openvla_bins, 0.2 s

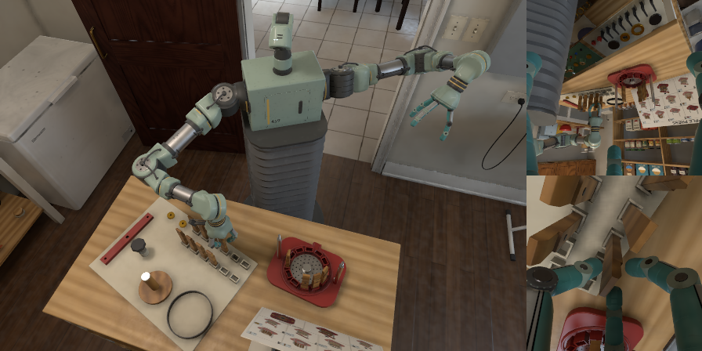R -150 234 1264, 4 58 81, 58 -67 45, 28, tips 0 -22 146, 18 11 147, -19 11 147. L 574 -183 1230, -45 74 50, 82 56 -8, 142, tips 0 82 147, 71 -41 147, -71 -41 147. Base. Camera 1279, -4 -58 -81

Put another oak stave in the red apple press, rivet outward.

128 128 128 128 128 128 34 128 132 128 125 126 128 132 125 128 128 128 128 128 128 128 255 128 128 128 128 128 128 128 128 128 128 128 128
